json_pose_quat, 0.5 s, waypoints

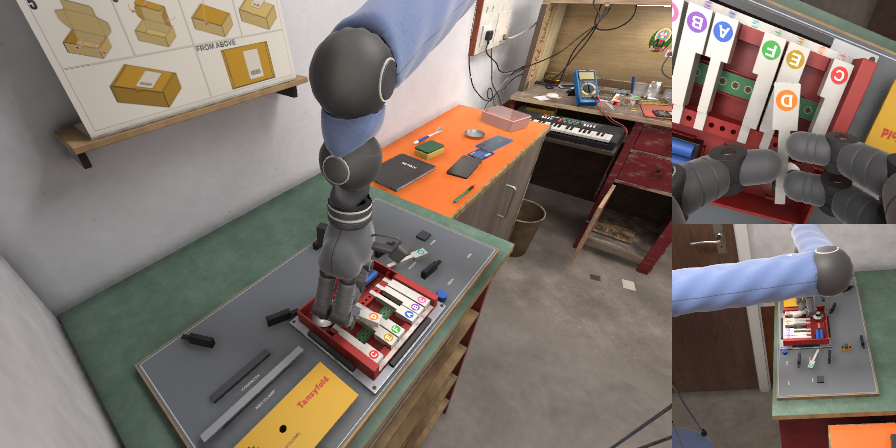R 732 -53 76, 2 5 -100, 17 98 6, 1, tips 0 -13 159, 15 10 161, -15 11 160. Camera 629 293 524, 25 -75 -60, -96 -29 -4
{"arm": {"position": [0.732, -0.053, 0.076], "rotation": [0.007, 0.084, 0.996, 0.028], "gripper": 0.001, "thumb": [0.000, -0.013, 0.159], "index": [0.015, 0.010, 0.161], "middle": [-0.015, 0.011, 0.160]}}

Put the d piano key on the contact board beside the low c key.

{"arm": {"position": [0.710, -0.038, 0.064], "rotation": [0.006, 0.216, 0.976, 0.034], "gripper": 0.000, "thumb": [0.000, -0.010, 0.157], "index": [0.015, 0.008, 0.159], "middle": [-0.015, 0.009, 0.159]}}
